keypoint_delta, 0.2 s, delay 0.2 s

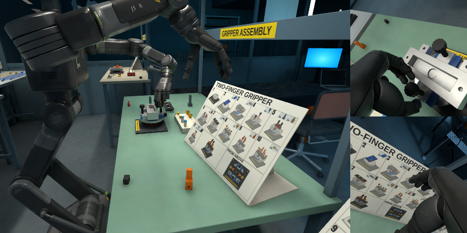R 89 99 606, 0 100 0, 98 0 20, 96, tips 15 -12 123, 21 106 124, 4 106 125, -13 107 122, -28 104 102. L -75 310 1001, 0 100 1, 29 -1 96, 35, tips 15 -22 124, 24 -71 125, 6 -72 125, -10 -40 66, -21 -40 59. Base. Camera 429, 0 35 94, 100 0 0

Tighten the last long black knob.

R500500499 L500499499489501484509500512t501488498i499509499m500507499r500500500l500500500 B500500500
